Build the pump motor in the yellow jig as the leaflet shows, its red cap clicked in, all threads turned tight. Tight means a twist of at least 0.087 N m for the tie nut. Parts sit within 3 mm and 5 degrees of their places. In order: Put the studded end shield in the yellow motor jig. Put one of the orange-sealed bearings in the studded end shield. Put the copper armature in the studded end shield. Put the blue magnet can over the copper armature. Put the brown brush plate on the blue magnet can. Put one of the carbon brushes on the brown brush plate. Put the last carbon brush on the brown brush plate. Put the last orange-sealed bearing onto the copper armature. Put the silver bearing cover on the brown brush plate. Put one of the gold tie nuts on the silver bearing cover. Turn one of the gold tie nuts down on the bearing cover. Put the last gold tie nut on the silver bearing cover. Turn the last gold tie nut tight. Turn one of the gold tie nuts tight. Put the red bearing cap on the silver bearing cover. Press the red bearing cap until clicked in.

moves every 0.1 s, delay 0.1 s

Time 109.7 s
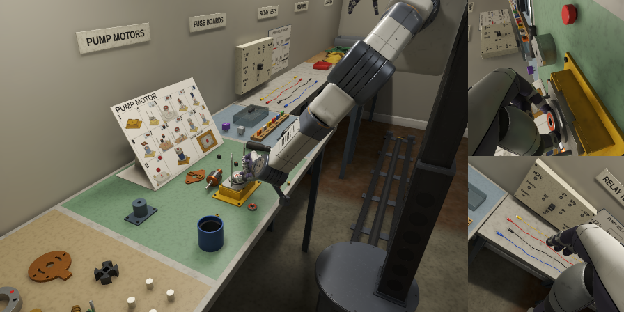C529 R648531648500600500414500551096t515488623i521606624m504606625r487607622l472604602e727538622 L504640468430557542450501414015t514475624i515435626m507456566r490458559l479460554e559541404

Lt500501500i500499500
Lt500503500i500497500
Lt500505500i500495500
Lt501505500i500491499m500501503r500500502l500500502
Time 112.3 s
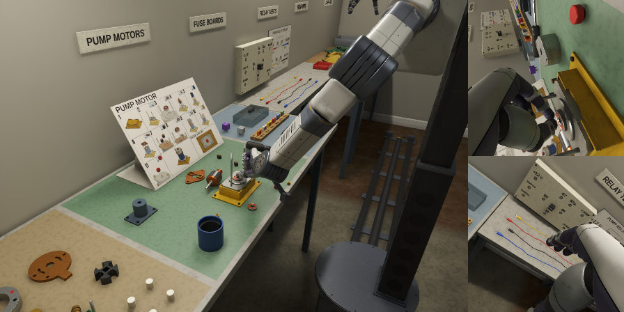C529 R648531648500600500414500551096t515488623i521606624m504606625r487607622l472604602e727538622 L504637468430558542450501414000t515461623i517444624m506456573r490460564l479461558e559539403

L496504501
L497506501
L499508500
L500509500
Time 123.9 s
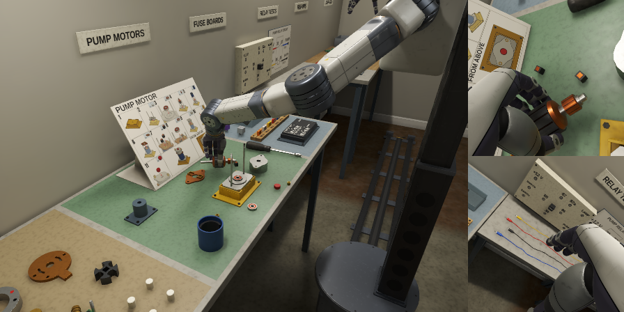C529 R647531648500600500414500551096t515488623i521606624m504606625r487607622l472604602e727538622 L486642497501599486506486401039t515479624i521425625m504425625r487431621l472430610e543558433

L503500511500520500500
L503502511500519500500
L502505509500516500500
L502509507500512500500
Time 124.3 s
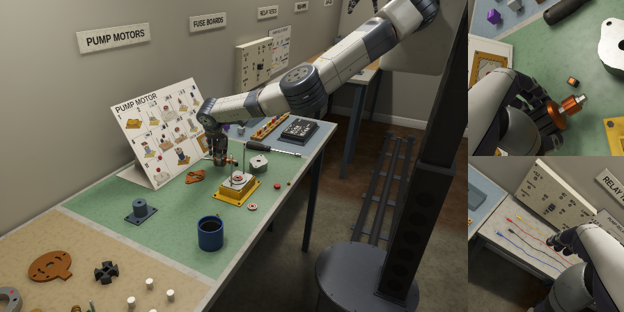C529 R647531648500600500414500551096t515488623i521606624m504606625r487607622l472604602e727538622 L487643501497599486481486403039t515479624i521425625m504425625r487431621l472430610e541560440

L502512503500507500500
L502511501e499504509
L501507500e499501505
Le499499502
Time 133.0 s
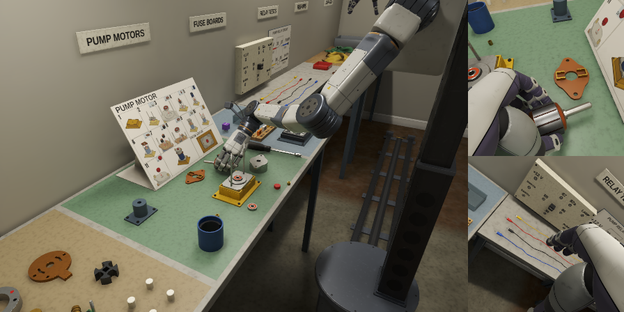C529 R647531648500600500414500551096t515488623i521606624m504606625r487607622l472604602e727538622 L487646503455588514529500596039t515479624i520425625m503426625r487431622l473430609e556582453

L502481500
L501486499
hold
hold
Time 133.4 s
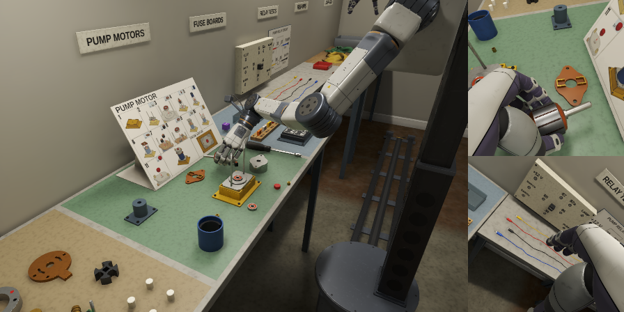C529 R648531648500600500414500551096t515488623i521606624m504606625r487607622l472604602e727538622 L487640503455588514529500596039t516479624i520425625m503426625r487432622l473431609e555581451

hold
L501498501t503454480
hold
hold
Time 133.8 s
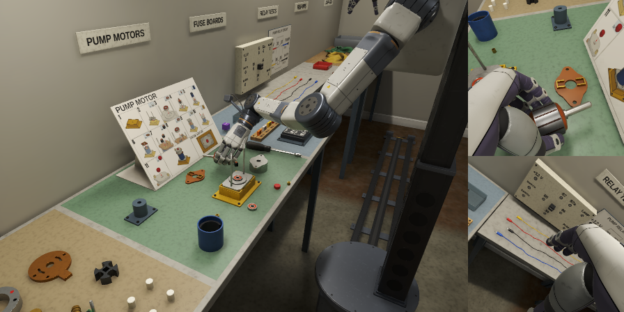C529 R647531648500600500414500551096t515488623i521606624m504606625r487607622l472604602e727538622 L487640503455588514529500596039t516479624i520425625m503426625r487432622l473431609e555581451

L501497501
Lt502454479
hold
hold
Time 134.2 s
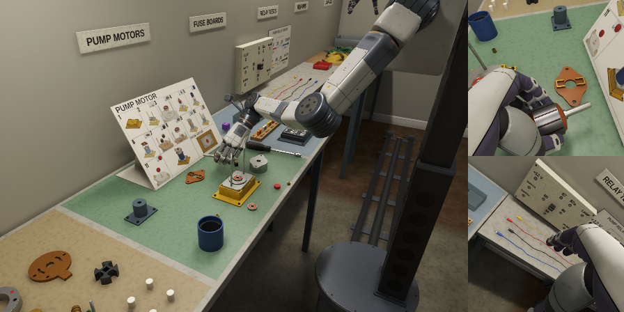C529 R647531648500600500414500551096t515488623i521606624m504606625r487607622l472604602e727538622 L487640503455588514529500596039t516479624i520425625m503426625r487432622l473431609e555581451

L502493498499504497500
L502488497497508493500
L501482495495512490500
L500479495493514488500
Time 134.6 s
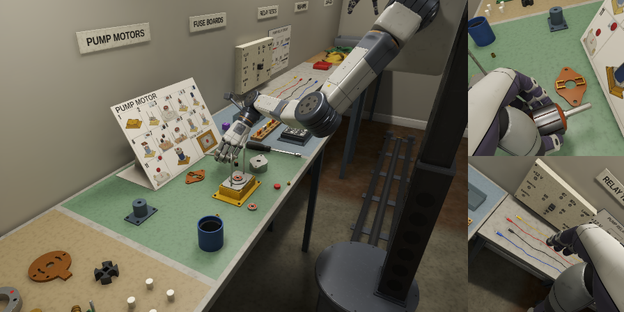C529 R647531648500600500414500551096t515488623i521606624m504606625r487607622l472604602e727538622 L488638502461591514535501594039t515479624i520426625m503426625r487431622l473431609e555580449

L500477494493516488500
L501476495493517487500
L501477494493516487500e487481487
L501476495492516487500e487481490
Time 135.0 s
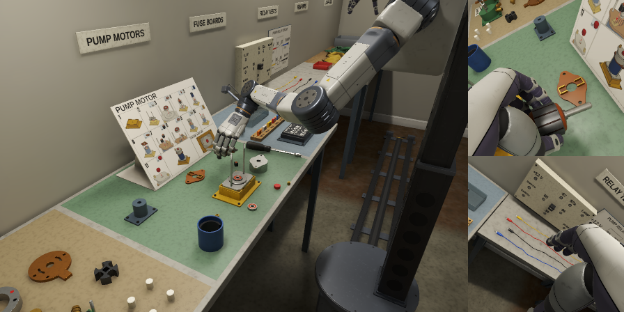C529 R647531648500600500414500551096t515488623i521606624m504606625r487607622l472604602e727538622 L488630500479597512554502584039t515479624i520426625m503426625r487431622l473431609e551574444

L501477495492516488500t502454480e488482491
L501478496491517488500e489483493
L501477496490516489500e489484495
L501477496489516490500e489484497
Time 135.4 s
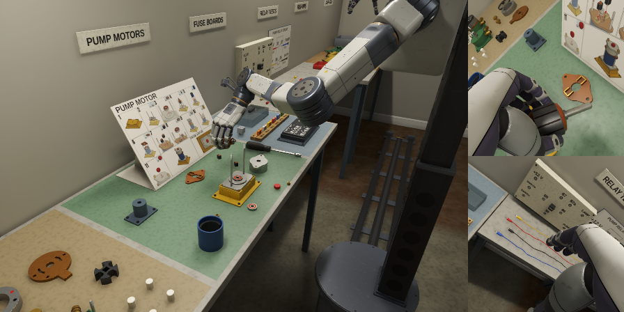C529 R647531648500600500414500551096t515488623i521606624m504606625r487607622l472604602e727538622 L489622498496600504571500571039t515479624i520426625m503426625r487431622l473431609e547568440

L502477496489516491500
L502478497488516491500t501455481
L502478497488516492500
L502478497487516492500
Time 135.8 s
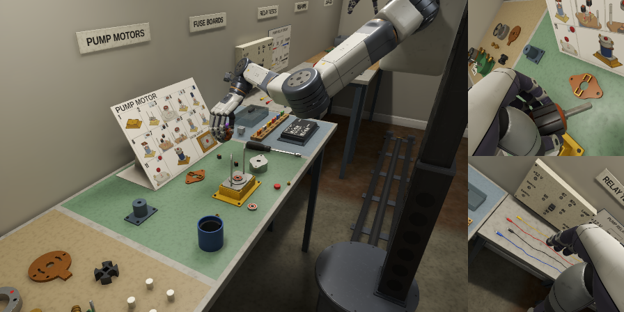C529 R647531648500600500414500551096t515488623i521606624m504606625r487607622l472604602e727538622 L490614496507599488584500554039t515479624i520426625m503426625r487431622l473431609e543562439

L503479496487516493500i500527492
L503480496487517493500
L504482494487516494500
L505484492486516495500
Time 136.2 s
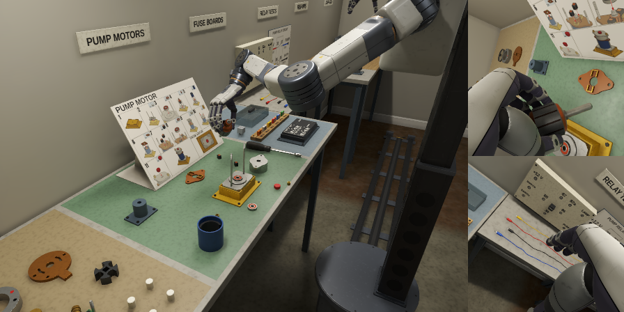C529 R647531648500600500414500551096t515488623i521606624m504606625r487607622l472604602e727538622 L491607494512595469594500535039t515479624i521426625m503426625r487431622l473431609e540558440

L507489490486516496500
L509493488485516497500
L510496486485516499500
L510497484485516500500t501456481i500526492
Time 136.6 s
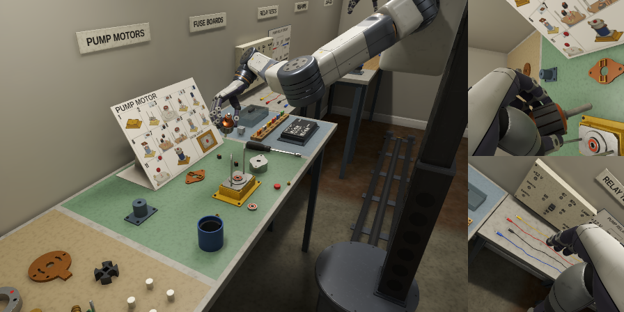C529 R647531648500600500414500551096t515488623i521606624m504606625r487607622l472604602e727538622 L493603489508586450599500515039t515479624i521426625m503426625r487431622l473431609e539554438

L511499483485516501500
L511500483485516501500
L512500483485516501500
L512500483485516501500e504490485
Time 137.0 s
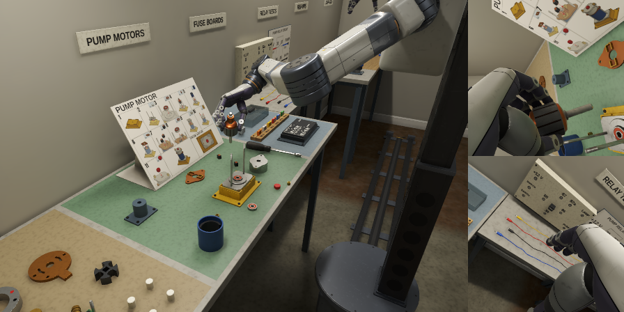C529 R647531648500600500414500551096t515488623i521606624m504606625r487607622l472604602e727538622 L497603482494575434600502493039t514480624i522426625m504426625r488431622l473431609e540552432

L512500482485515501500e504489484
L512501482485516501500
L512501482485516500500
L511503483486515500500
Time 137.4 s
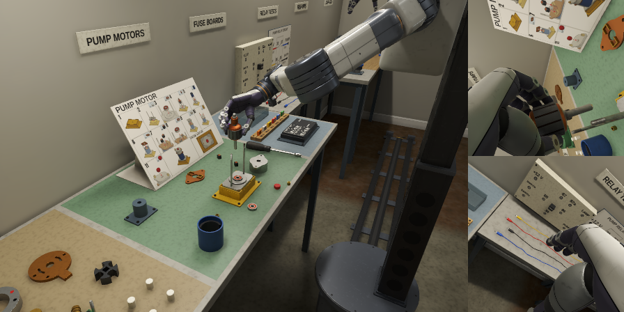C529 R647531648500600500414500551096t515488623i521606624m504606625r487607622l472604602e727538622 L500603475478560423596500472039t514479624i522426625m504426625r488432622l473431609e542548427

L509513486489511500500
L506526491493507501500
L503535496
L501537500
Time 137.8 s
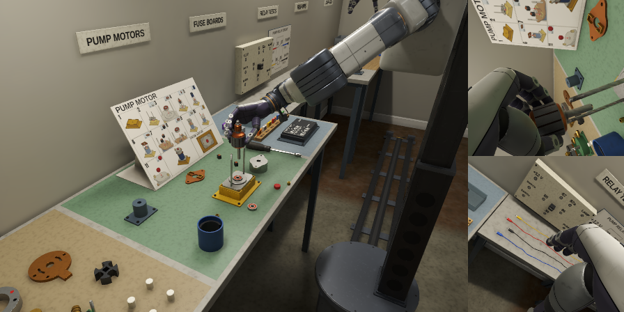C529 R648531648500600500414500551096t515488623i521606624m504606625r487607622l472604602e727538622 L503609469467550420591496459039t514479624i522426625m504426625r488432622l473431609e544548423

L500533501500501500500
L501528500
L501516500
hold
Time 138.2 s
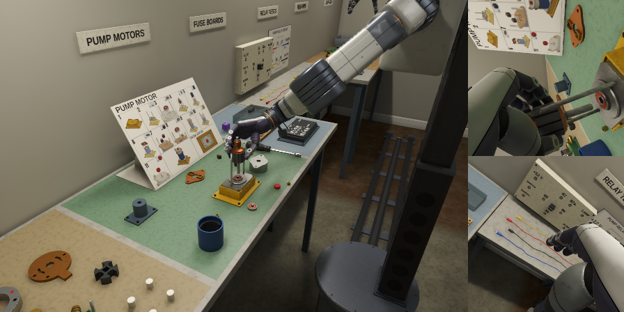C529 R647531648500600500414500551096t515488623i521606624m504606625r487607622l472604602e727538622 L503622469466550420591495459039t514479624i522426625m504426625r488432622l473431609e545554425

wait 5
L500498500
Lt502456481i498526492m501516495
hold
hold
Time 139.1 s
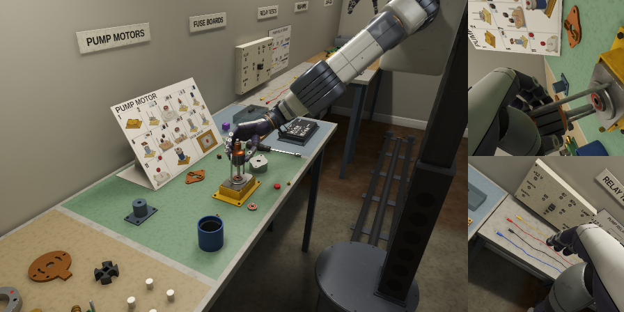C529 R647531648500600500414500551096t515488623i521606624m504606625r487607622l472604602e727538622 L503623469466550420591496458039t515479624i522426625m504426625r488432622l473431609e546555426

L500500501500500501500
L500502501501500503500
L501503501502500503500e499501503
L501503500502500503500
L501502500
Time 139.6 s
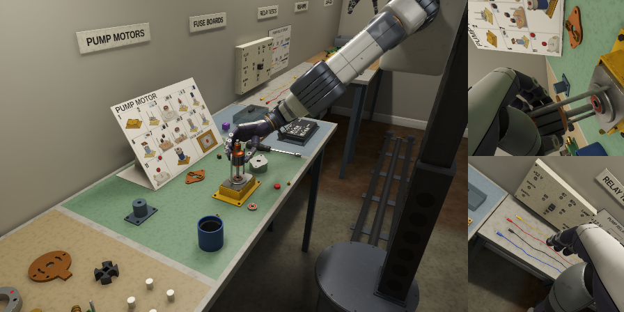C529 R647531648500600500414500551096t515488623i521606624m504606625r487607622l472604602e727538622 L502624469465550421591498458039t515479624i521426625m504426625r488432622l473431609e546555426

L501502500
L501502501
L500502501
L500502501
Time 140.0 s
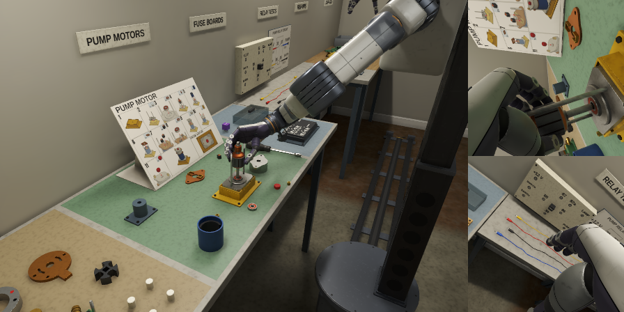C529 R647531648500600500414500551096t515488623i521606624m504606625r487607622l472604602e727538622 L503625469464550421591500458039t515479624i521426625m504426625r488432622l473431609e546556427

L500501500
hold
hold
L501499500t503456481
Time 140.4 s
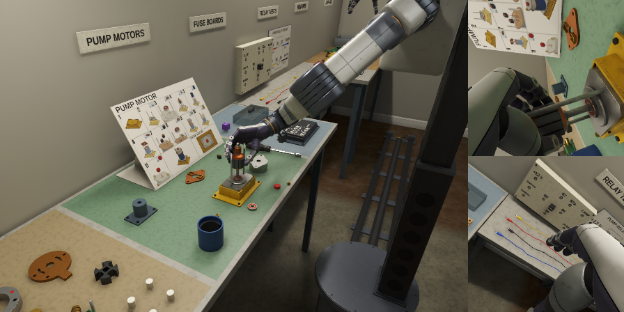C529 R647531648500600500414500551096t515488623i521606624m504606625r487607622l472604602e727538622 L502626469464550421591500458039t515480624i521426625m504426625r488432622l473431609e546556427

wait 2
Lt503455480i499527492
hold
L500501501
L500503501
L501506501
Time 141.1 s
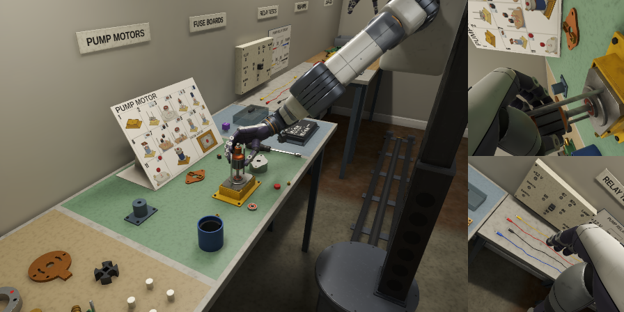C529 R647531648500600500414500551096t515488623i521606624m504606625r487607622l472604602e727538622 L502626469464550421591500458039t515480624i522426626m505426625r488432622l473431609e546556427

L501507501
L501509501
L500509500
L501509500
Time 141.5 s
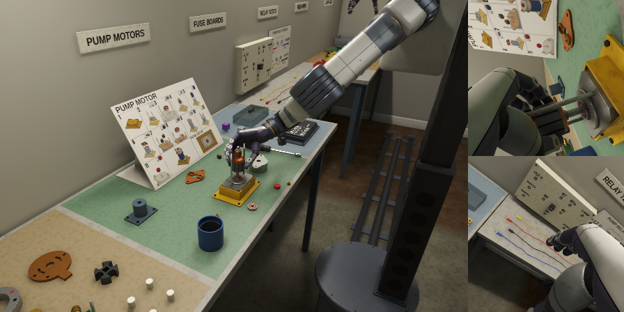C529 R647531648500600500414500551096t515488623i521606624m504606625r487607622l472604602e727538622 L503629469464550421591500458039t515480624i522426626m505426625r488432622l473431609e546558428

L501509500
L501508501
L500506501
L500504501
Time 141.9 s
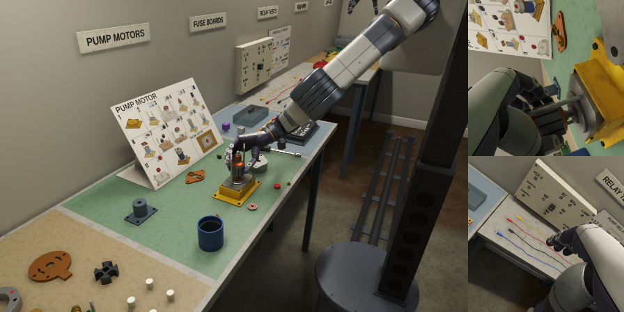C529 R647531648500600500414500551096t515488623i521606624m504606625r487607622l472604602e727538622 L503633469464550421591500458039t515480624i522426626m505426625r488432622l473431609e547560429

L500503500
L501502500
hold
hold
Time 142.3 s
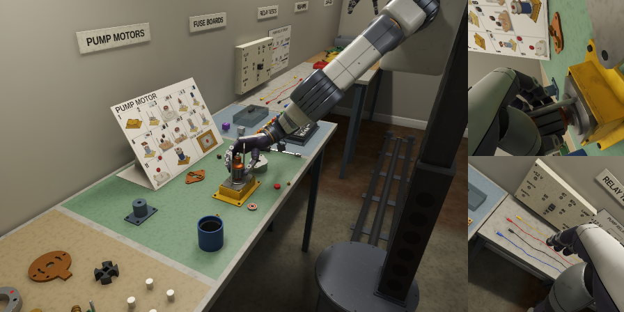C529 R648531648500600500414500551096t515488623i521606624m504606625r487607622l472604602e727538622 L502635469464550421591500458039t515480624i522426626m505426625r488432622l473431609e547561430

hold
L500502500t501475493i499514497m500508498r500504499
Lt501500500i501500500m500501500r500501500
Lt500502500i500498500m500498500r500498500l500498500
Lt500503500i500496500m500496500r500495500l500495500
Lt500510499i500490500m500489500r501488500l500487500
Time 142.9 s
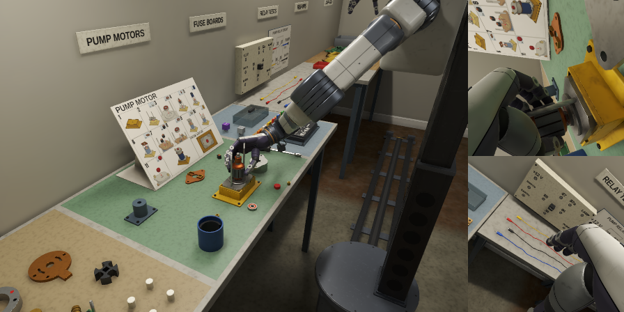C529 R648531648500600500414500551096t515488623i521606624m504606625r487607622l472604602e727538622 L503635470464550421591500458043t515482624i522425626m504425626r487431622l473431609e547561430

Lt501512500i499488500m500488500r501487500l500485500
Lt501508500i499494500m500494500r501486499
L500499500t500501501i499500500m500500499r500494499
L500492500t500498500m500503500
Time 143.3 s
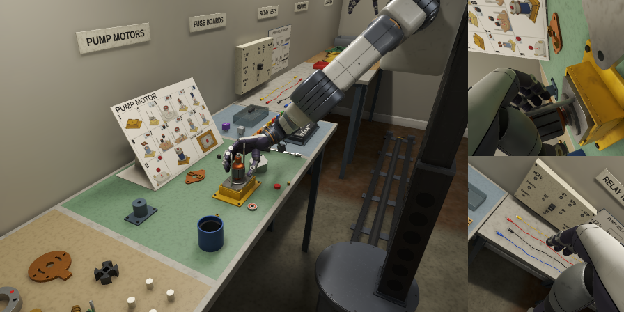C529 R648531648500600500414500551096t515488623i521606624m504606625r487607622l472604602e727538622 L503635469464550421591500458064t515493624i521414626m504414626r488417622l472415609e547561430

L500480500t500497500r499501500
L499466500e495483490
L500455500r500501500e495478487
L500449499e495475486
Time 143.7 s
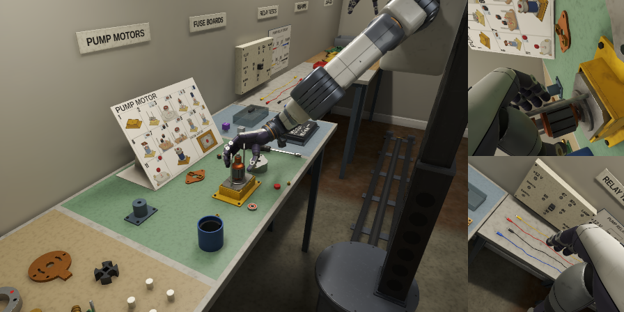C529 R648531648500600500414500551096t515488623i521606624m504606625r487607622l472604602e727538622 L503629470464550421591500458059t515490624i521416626m504417626r487415621l473414609e546558428

L500447499e497476486
L500453499e498479488
L500462500e498483492
L500476500e499490496
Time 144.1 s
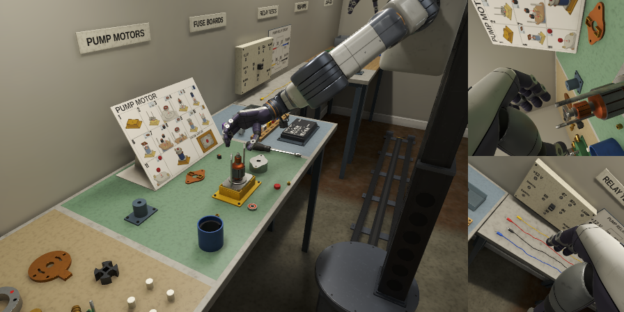C529 R648531648500600500414500551096t515488623i521606624m504606625r487607622l472604602e727538622 L503610469464550421591500458059t515490624i521416626m504417626r488416621l473414609e545549422

L500489500
L500497500
hold
hold
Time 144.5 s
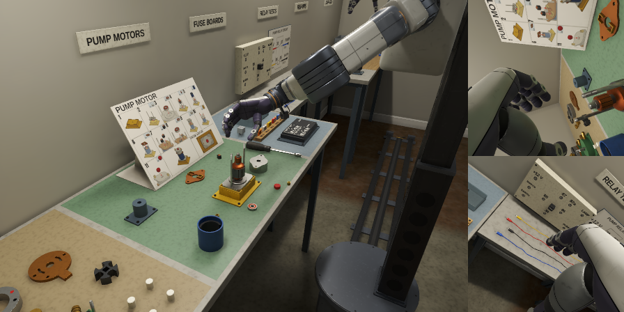C529 R648531648500600500414500551096t515488623i521606624m504606625r487607622l472604602e727538622 L503604469464550421591500458059t515490624i521416626m504417626r488416621l473414609e545546421

hold
hold
L500501500
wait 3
L497501495502495500500t500506500i500494500m500494500r500494500l500494499
L495503490505490500500t500515500i500486500m500485500r500486500l500487496
L492504483508485499500
